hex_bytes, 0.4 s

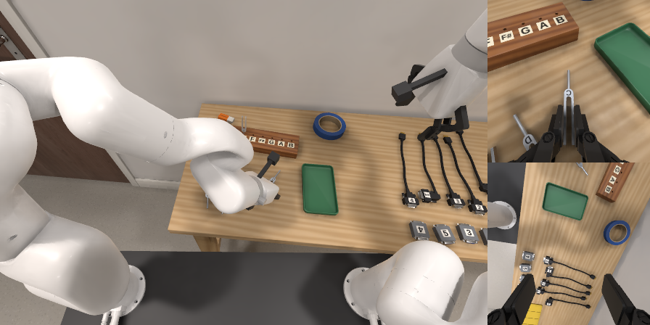R 376 399 389, -8 100 5, -18 -7 98, 89. L 67 665 366, 37 78 51, 81 0 -58, 15. Camera 1495, 0 83 56, 100 0 0

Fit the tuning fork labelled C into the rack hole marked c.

80080080080080080000083A7FD7B87FE7F3827FFF
